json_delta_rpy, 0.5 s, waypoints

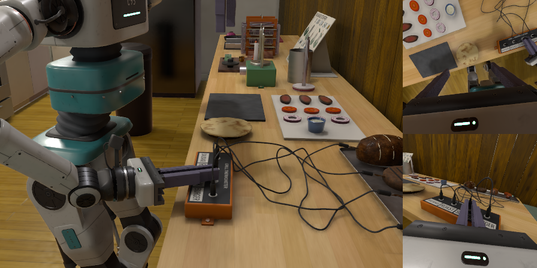R 411 -240 55, 82 57 -5, 57 -82 1, 10. L 365 117 319, 0 0 -100, 0 -100 0, 128. Base. Camera 582 -978 438, -24 90 -36, 97 25 0

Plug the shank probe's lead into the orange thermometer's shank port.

{"right": {"position": {"x": 0.6, "y": -2.0, "z": -15.8}, "rotation": {"roll": -1.2, "pitch": 2.7, "yaw": 0.1}, "grip": 0.00}, "left": {"position": {"x": 2.5, "y": -0.6, "z": -0.9}, "rotation": {"roll": 0.0, "pitch": 0.2, "yaw": 0.0}}, "base": {"forward": 0.1, "left": 0.1, "turn_left": 0.0}}
